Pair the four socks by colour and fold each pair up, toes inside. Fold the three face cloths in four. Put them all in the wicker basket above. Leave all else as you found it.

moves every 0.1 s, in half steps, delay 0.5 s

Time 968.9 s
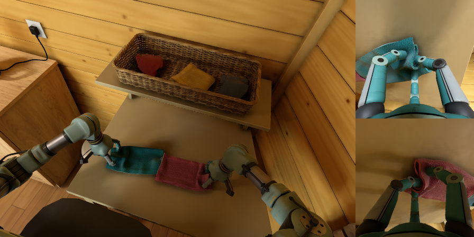C552 R552710337482598505405481525037t500509638i530517646m469518647e585628271 L443710359521598499402521505032t500507646i523487647m466480647e375671320

Rt500494503
Rt500497502
Rt500498502
Rt500497502
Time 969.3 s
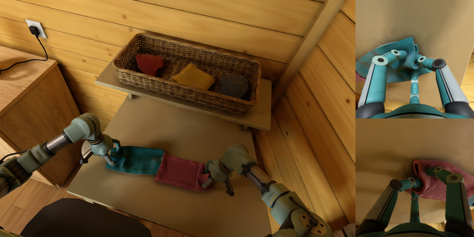C552 R552710337482598505405481525035t500506638i530517646m469518647e585628271 L443710359521598499402521505033t500508647i523487647m466480647e375671320

Rt500496503
hold
hold
R498500498502500502500
R500502498501500504500
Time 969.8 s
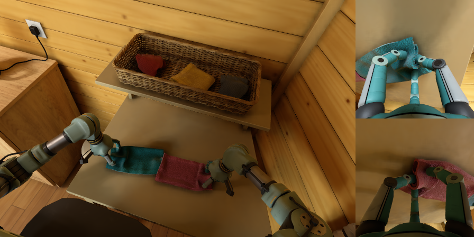C552 R552710337482598505405481525034t500496644i530517646m469518647e585628271 L443710359521598499402521505033t500508647i523487647m466480647e375671320

R500504498502500509500
R500504498504500511500
R500504498504500511500
R500504498504500509500
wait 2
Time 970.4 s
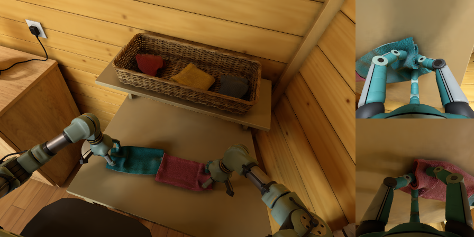C552 R552710337481598505405480525036t500492647i530517646m469518647e585628271 L443710359521598499402521505033t500508647i523487647m466480647e375671320

hold
Rt500499501
Rt500498501
Rt500497501
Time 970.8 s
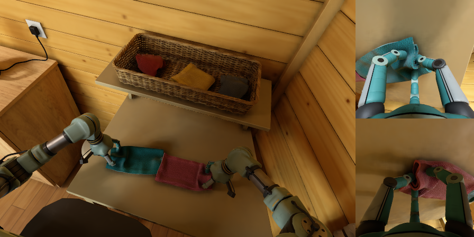C552 R552711337475597507407474525036t500492646i530517646m469518647e585630269 L443710359521598499402521505033t500508647i523487647m466480647e375671320

Ri505503501m495503500
Rt500496502i505503500
Rt500496502
Rt500495502
hold
Rt500495502
Rt500496503
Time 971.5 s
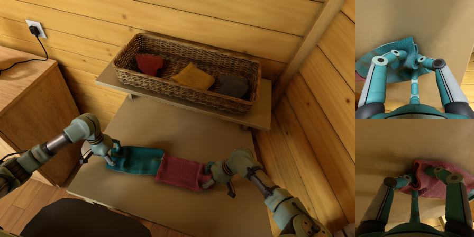C552 R552711337474596508407473524037t500492646i531518646m469518647e585630269 L443710359521598499402521505033t500508647i523487647m466480647e375671320

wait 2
R498502498
hold
Rt500496501
Rt500496500
hold
R498500498500500502500t500496500
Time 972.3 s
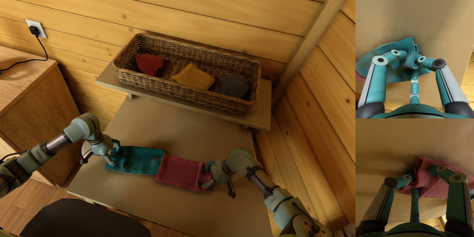C552 R552711337474596508407473524044t500492647i535520646m465521647e585630269 L443710359521598499402521505033t500508647i523487647m466480647e375671320

R498498498502500509500t500496501
R496496499504500517500t500497502
R492496500506500522500t500499503
R487498501506500520500t500501503
R483498502505500515500t500503502
R483500502502500511500t500503501
